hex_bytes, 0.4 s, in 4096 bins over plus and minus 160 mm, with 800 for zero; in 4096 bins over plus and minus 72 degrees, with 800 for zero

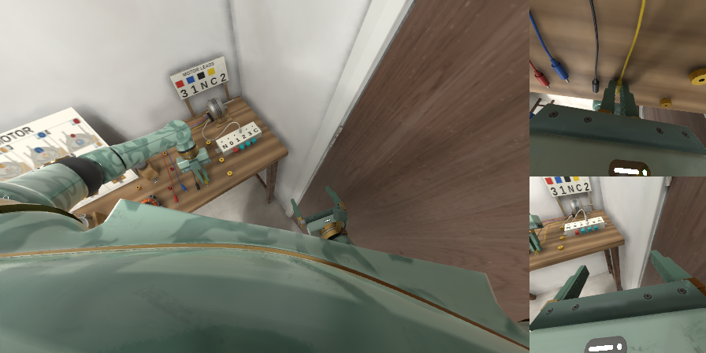R 151 543 193, -24 34 91, 94 -15 31, 110. L -248 657 312, 19 91 -38, 89 0 46, 10. Base. Camera 673, 0 90 44, 100 0 0

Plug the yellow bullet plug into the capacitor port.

8008008008008008000007FA8466547F887780CFF2800800800
